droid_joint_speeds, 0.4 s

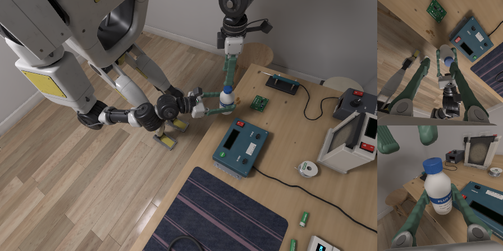R joints 26 9 -18 113 -35 -29 -163, 553 -13 126, 65 70 -31, 73 -68 0, 50. L joints 136 6 -104 93 -73 17 -150, 533 11 248, -1 -7 -100, 52 -85 5, 56. Torso joints 433. Camera 724 -413 739, -36 32 -87, 83 54 -14

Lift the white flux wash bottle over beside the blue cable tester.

[0.01, -0.05, -0.09, -0.06, 0.00, 0.02, -0.08, 0.64, 0.07, -0.16, -0.18, -0.11, 0.06, 0.08, -0.09, 0.55, 0.005]
